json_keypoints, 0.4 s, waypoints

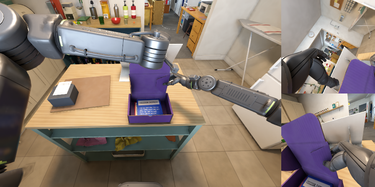R 578 -128 1018, -2 84 -54, 99 9 10, 0, tips 14 33 103, 17 47 105, 3 46 102, -10 45 101, -23 46 92. L 573 -79 1202, 66 4 -75, -68 46 -57, 66, tips 13 0 104, 18 -79 105, 3 -78 105, -11 -79 102, -23 -80 90. Base. Head 0 47. Camera 133 -2 1414, 68 0 -73, 0 -100 0
{"right": {"points": [580.8, -229.0, 1082.8, 567.9, -128.7, 1017.4, 588.1, -126.8, 1019.4], "thumb": [13.9, 33.1, 103.0], "index": [17.5, 46.7, 104.6], "middle": [2.6, 45.5, 102.4], "ring": [-9.9, 45.3, 100.7], "little": [-23.2, 45.7, 91.8]}, "left": {"points": [494.1, -84.6, 1292.3, 544.0, -59.5, 1177.7, 602.5, -99.4, 1226.8], "thumb": [12.8, 0.0, 104.1], "index": [17.6, -79.1, 104.8], "middle": [3.5, -78.3, 105.2], "ring": [-10.6, -78.9, 102.0], "little": [-23.4, -80.4, 89.7]}, "base": [0.0, 0.0, 0.000], "head": [0.001, 0.819]}

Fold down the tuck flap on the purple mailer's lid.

{"right": {"points": [581.3, -228.4, 1082.8, 568.6, -128.2, 1017.4, 588.4, -126.3, 1019.4], "thumb": [13.5, 54.6, 93.1], "index": [17.0, 31.7, 96.7], "middle": [3.9, 36.7, 96.9], "ring": [-9.7, 44.3, 100.3]}, "left": {"points": [546.7, -81.6, 1260.7, 597.4, -56.7, 1146.2, 655.9, -96.6, 1196.4], "index": [17.5, -79.9, 104.8], "middle": [3.5, -78.5, 105.2], "ring": [-10.5, -78.8, 101.8], "little": [-23.5, -80.4, 89.7]}, "base": [0.1, 0.1, 0.000]}
